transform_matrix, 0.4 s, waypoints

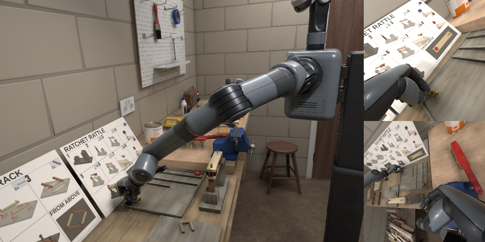R 367 31 210, -60 74 -29, 64 23 -73, 23, tips 17 27 123, 25 67 125, 6 67 124, -14 67 121. L 596 507 -12, 13 -4 -99, -98 18 -13, 0, tips 16 -41 123, 24 -54 124, 6 -51 123, -13 -40 60. Base. Camera -35 1103 538, 52 -81 -28, -85 -53 -5
right matrix: 0.476 0.642 -0.600 0.367 0.626 0.231 0.744 0.031 0.617 -0.731 -0.292 0.210; gripper: 0.023; thumb: 0.017 0.027 0.123; index: 0.025 0.067 0.125; middle: 0.006 0.067 0.124; ring: -0.014 0.067 0.121
left matrix: -0.181 -0.976 0.125 0.596 -0.983 0.177 -0.044 0.507 0.021 -0.131 -0.991 -0.012; gripper: 0.000; thumb: 0.016 -0.041 0.123; index: 0.024 -0.054 0.124; middle: 0.006 -0.051 0.123; ring: -0.013 -0.040 0.060
base: 0.000 0.000 0.000

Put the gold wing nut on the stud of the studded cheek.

right matrix: 0.477 0.642 -0.600 0.367 0.626 0.231 0.744 0.031 0.617 -0.731 -0.292 0.210; gripper: 0.024; thumb: 0.017 0.028 0.123; ring: -0.015 0.068 0.121
left matrix: -0.181 -0.976 0.125 0.596 -0.983 0.177 -0.044 0.507 0.021 -0.131 -0.991 -0.004; thumb: 0.018 -0.049 0.120; index: 0.023 -0.047 0.122; middle: 0.006 -0.051 0.122; ring: -0.013 -0.041 0.057
